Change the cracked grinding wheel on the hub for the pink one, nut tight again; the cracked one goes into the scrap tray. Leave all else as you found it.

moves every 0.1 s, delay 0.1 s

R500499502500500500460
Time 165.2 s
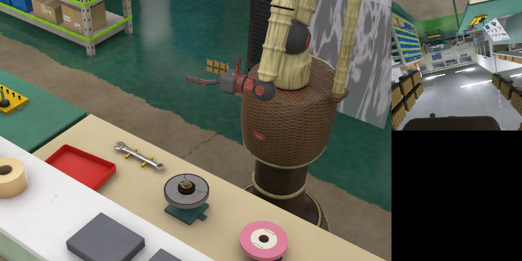C538 R506782702417507555444485418132e588689715

R498500500497502499460
R496502498493504498460
R492505495487507496500
R489509494482511494500
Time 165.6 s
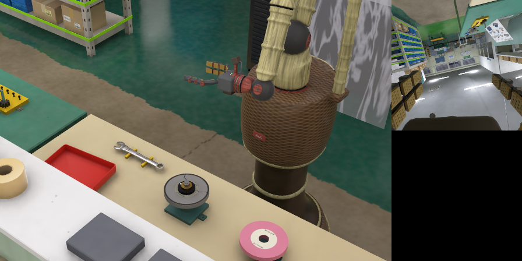C538 R505783701419512558441481422131e588689715

R487510492479513494460
R486511492478515495460
R486510492477515496460
R487510492477516496464
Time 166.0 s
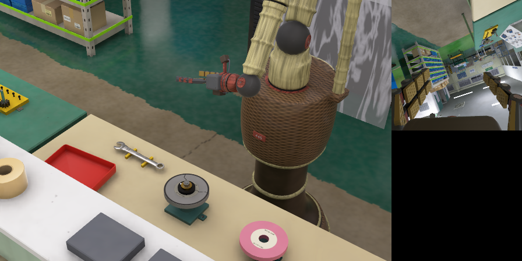C538 R500788698433535566425466443101e585688714

R488509492478516497500
R488509492479517499500
R488510492479517500500
R488510491479517500500
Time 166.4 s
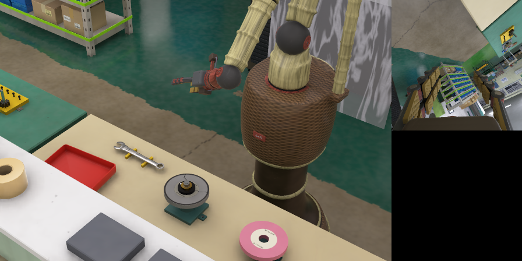C538 R495792694450556566415455474070e581687712

R488509492479518500500
R488508492479518501500
R488508492480519502500
R488508492481519502500
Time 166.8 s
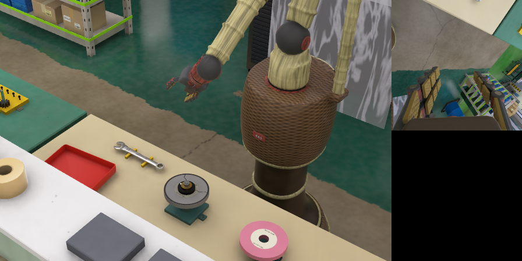C538 R490797690466574558413451511070e576687712

R489509492481520502500
R489509492481520503500
R489508492482520503500
R489507492482520503500
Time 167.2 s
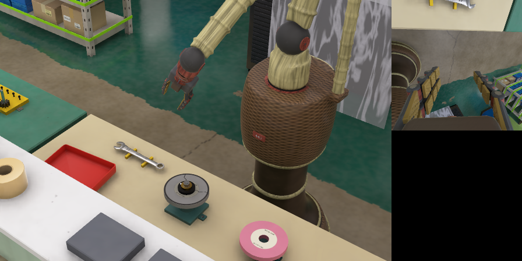C538 R486800686477585547421455543070e571688712

R489508492482521503500
R489508492483521504500
R489508492483521504500
R489507492483521504500
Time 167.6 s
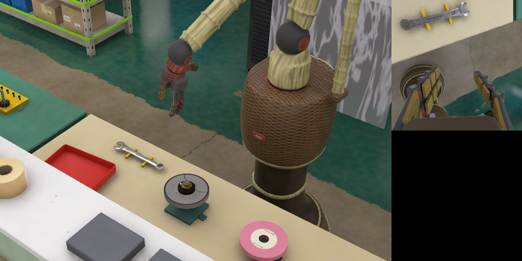C538 R481804683484594531441466573070e568688713

R489507492483522505500
R490507492484522505500
R490508492485522504500
R489507491485522504500
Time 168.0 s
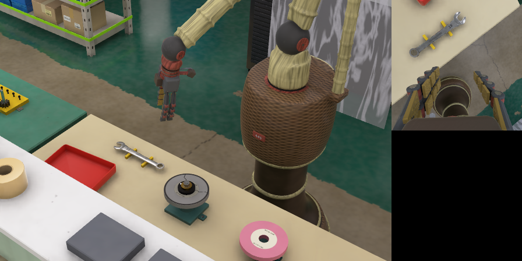C538 R476808678485598512473484595070e566689716

R489507491484522505500
R489507492484522506500
R490507493485522505500
R490507492485523505500
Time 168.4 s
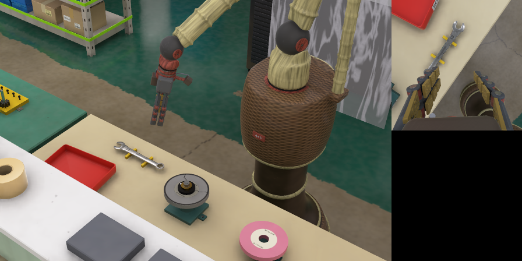C538 R471812675479598497505504600070e566691718

R489507491485523505500
R490507491485523506500
R490506492486522506500
R491506493487521505500
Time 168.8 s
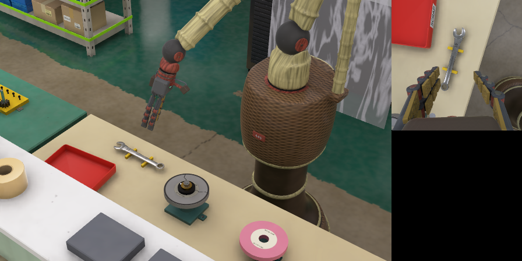C538 R466815671469594486535525590070e567693719

R492504494489517505500
R494503495491513504500
R497501497495507503500
R500500499498503501500
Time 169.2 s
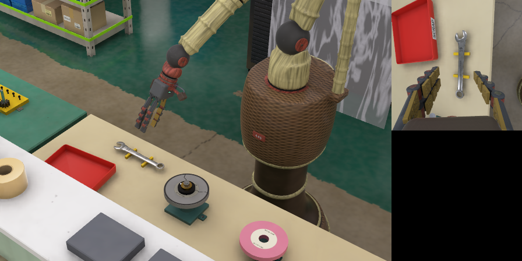C538 R463817669461590481551539577070e567695719

hold
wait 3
R501498501
R501497502
hold
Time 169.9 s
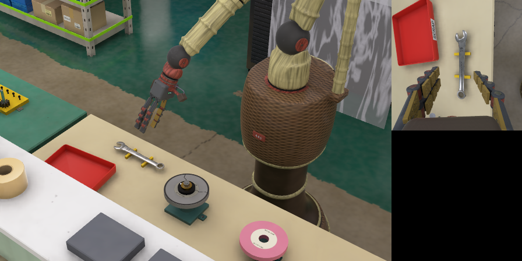C538 R462818669459589481553540575070e568695719

hold
hold
R499503499501500497474
R497509497503500493500
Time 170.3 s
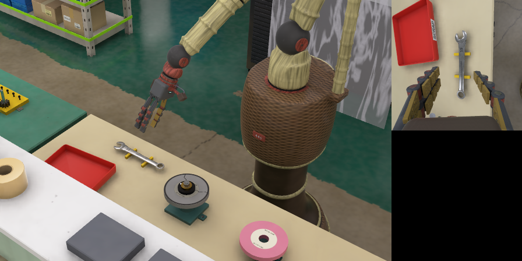C538 R462818669460589481553540575070e568695719

R493518494505500489500
R490524492507500486500
R488528492508500484500
R489529492508501483500
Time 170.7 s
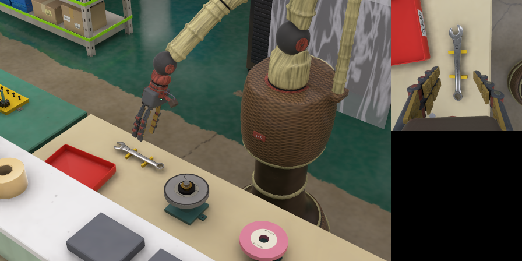C538 R460824667473595487558527577068e556698713

R490530493507501484500
R492531493507500486500
R495531495505500491500
R498530497502500495500
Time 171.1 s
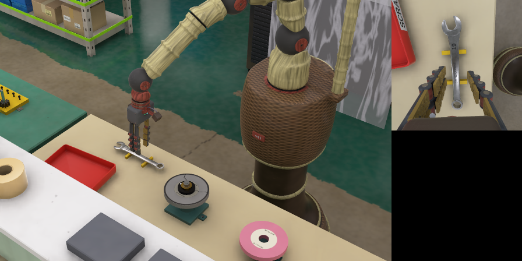C538 R455839663498600499562502578044e537709704

R500523500500501499500
R500516501500502500460
R501507500500501501460
R502502499500499501460
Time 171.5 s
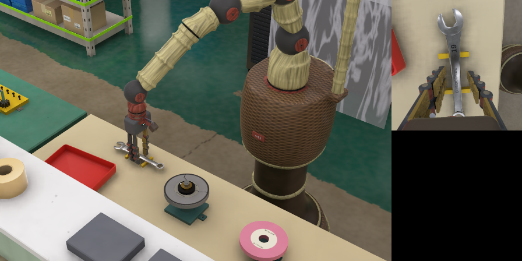C538 R454848663501600500564499577044e531717701

R501498499
R501498500500499500500
R501498501500500500460
hold
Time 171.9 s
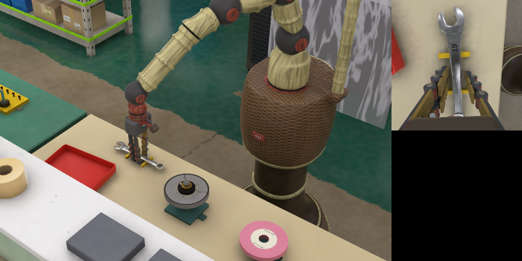C538 R454849662500600500562500578029e531717701

hold
hold
hold
hold
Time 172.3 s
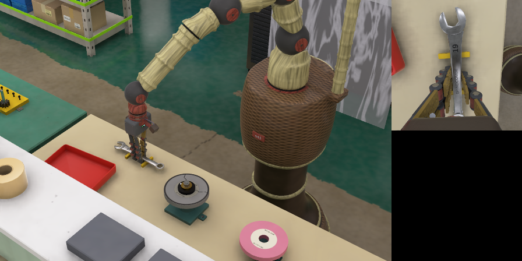C538 R454849662500600500563500578019e531717701

R501488500
R503479499
R507471495
R516472489500499500500
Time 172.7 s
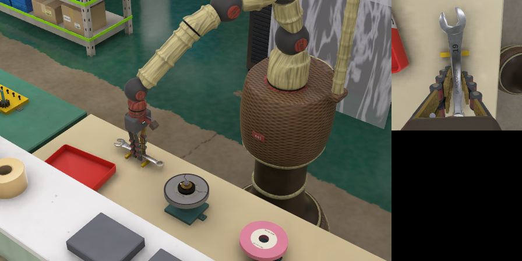C538 R454844662500600500563500578018e532715701

R527472479500498500500
R537474470500497499500
R543476465500496499500
R545478464500495500500
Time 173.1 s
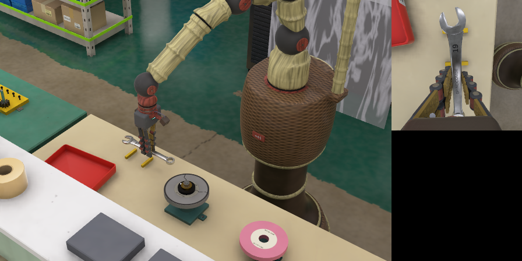C538 R466834653500600500560500580018e540707700

R545481464500495500500
R546483463500495499500
R546485463500495499500
R545485462499494499500
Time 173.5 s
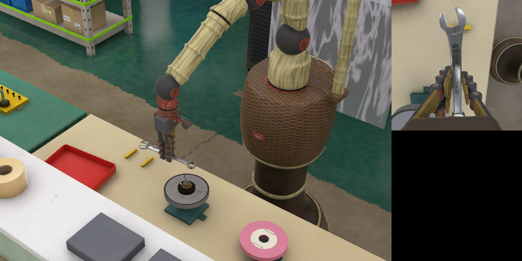C538 R483827638500600500555500584018e550701696

R545486463499494499500
R545486463499494499500
R545488463500494499500
R545488462500494500500
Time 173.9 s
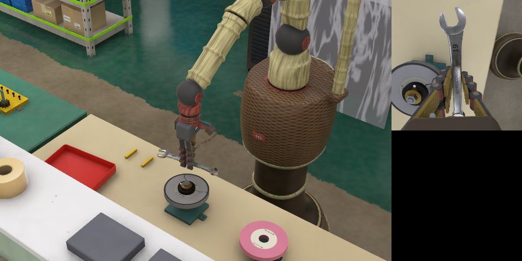C538 R501822622500600500547500588018e559697691

R545490461499494500500
R544490461499494499500
R543490461499494499500
R542491461499494499500
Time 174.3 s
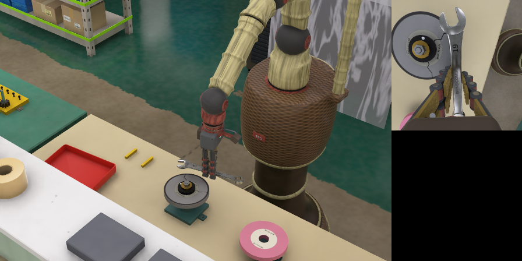C538 R519819606500600500540500592018e566696685

R540493462499495499500
R535496464500496499500
R522500472
R508504481499500500500
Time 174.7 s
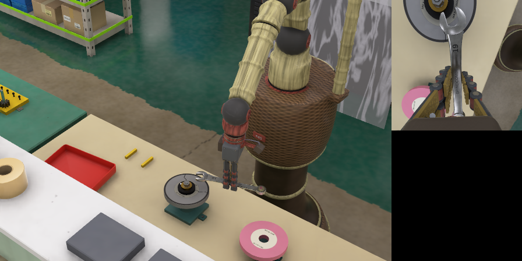C538 R534817591500600501534499594018e571697677

R493507492498502500500
R486506499499503500500
R489503503
hold
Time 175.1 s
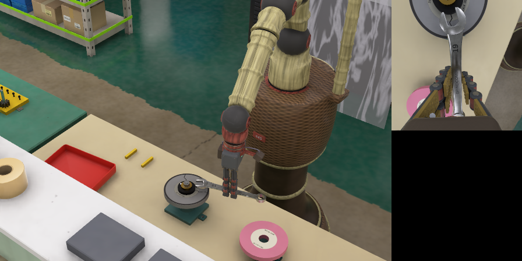C538 R532820587500600500536500593018e570700672

R500498502
hold
hold
hold
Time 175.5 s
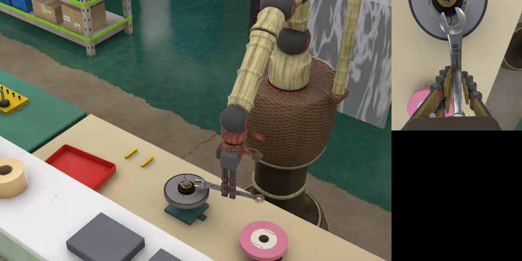C538 R532821587500600500536500593018e569701672

hold
R499498502
hold
R499498502
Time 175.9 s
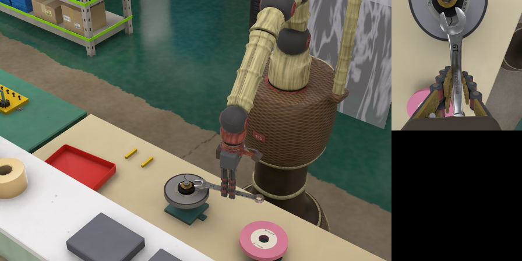C538 R531821587500600500536500593018e569701672

hold
hold
Re502516503
Re502516503
Re501513502
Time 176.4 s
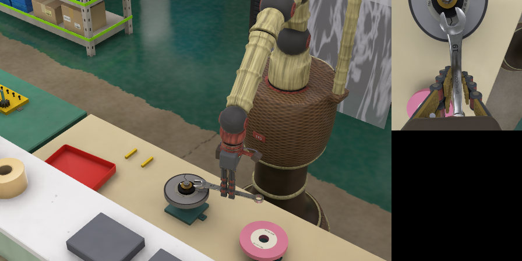C538 R531821587500600500536500593018e569702673

R499498502
R497499502
R495499502
R495499502
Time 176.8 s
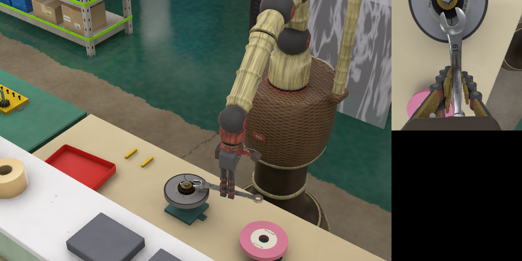C538 R531821587500600500536500593018e570704673

R495499503
R495499503
R495499503500501500500
R495499502
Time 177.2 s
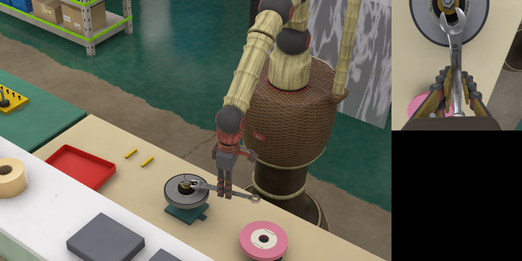C538 R528822588500600500536500593018e569704673

R494499502
R494498502
R494497502
R494497502
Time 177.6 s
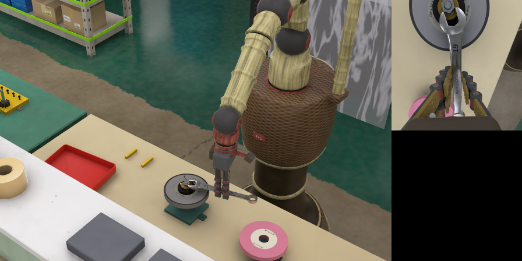C538 R526822588500600500537499593018e567705673

R494497502
R494498502
R494497502
R494497502
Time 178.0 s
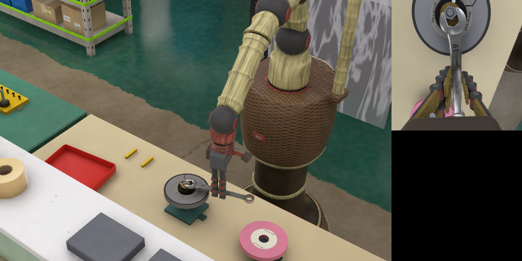C538 R524822588500600500537500593018e566705673

R494497502
R495498502
R496498502
hold
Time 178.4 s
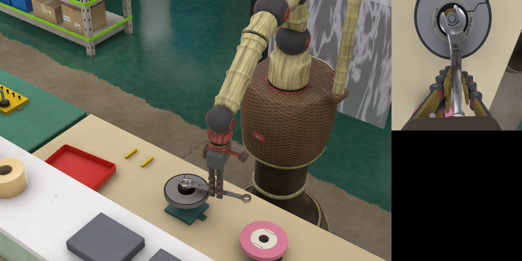C538 R522822589500600500537500593018e565706673

hold
R499498504500497501500
R500498507500494501500
R501498510500489500500
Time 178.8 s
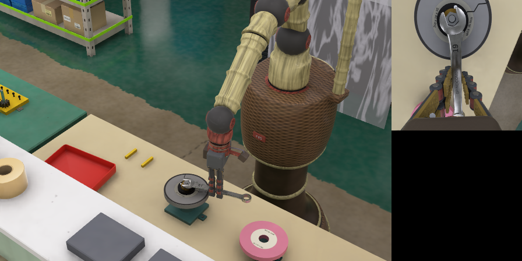C538 R522822589500600500536500593018e565705673

R502497514500486500500
R501497517500482500500
R501498519500480500500
R500498520501479501500
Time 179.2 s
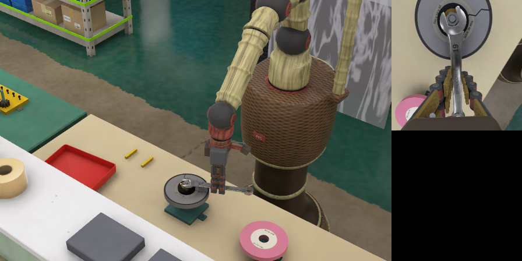C538 R523822594500600499516501599018e566703677

R499498521501479501500
R497498521501478501500
R496497520501478501500
R494497520501479501500
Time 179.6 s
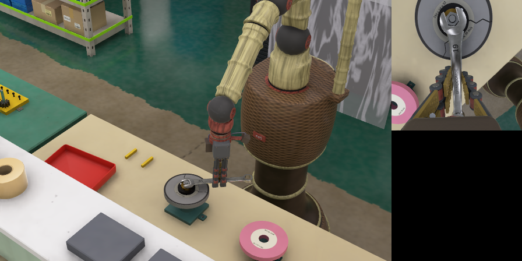C538 R523822602500600499487501599018e568700682

R493497520501478501500
R492497519501478501500
R491497518501479501500
R491497516501481501500
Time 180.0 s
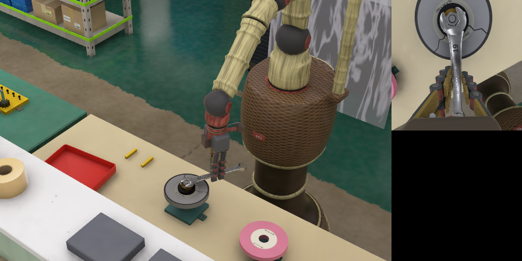C538 R521822610501600499458501591018e568698686

R492498513501484501500
R497498507501493501500
R502497503500501501500
R507497505
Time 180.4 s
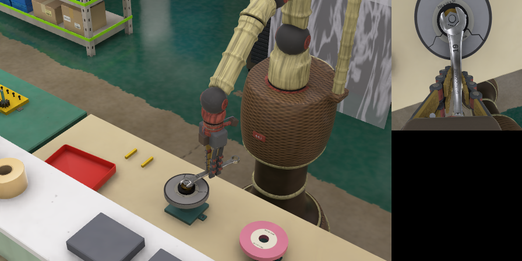C538 R518822613500600500443501582018e567697688

R510496510
R512494515
R512491514
R508493510
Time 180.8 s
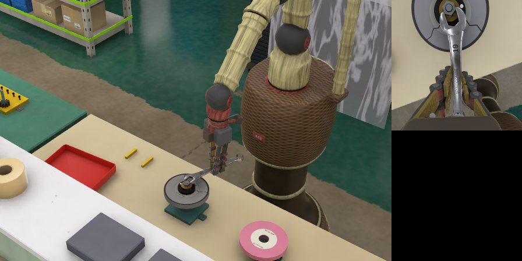C538 R522821617500600499446500584018e570695691

hold
hold
Re495499493
R499497501500500500500
